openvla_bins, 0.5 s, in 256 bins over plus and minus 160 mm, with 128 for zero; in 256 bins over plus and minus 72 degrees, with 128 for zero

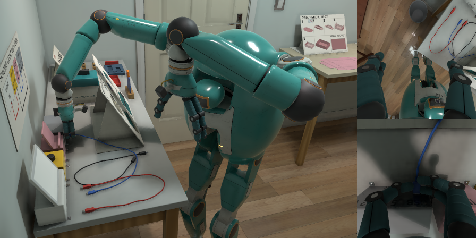R -446 69 1289, -3 86 50, 34 48 -81, 8, tips 0 -14 129, 12 9 131, -12 13 131. L 0 12 816, -4 86 50, -75 -36 55, 126, tips 0 75 145, 12 -74 147, -12 -74 147. Base. Camera 757, 4 -86 -51

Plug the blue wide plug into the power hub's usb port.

124 128 127 128 128 128 0 128 128 128 128 128 128 128 128 128 128 128 128 128 128 128 255 128 128 128 128 128 128 128 128 128 128 128 128
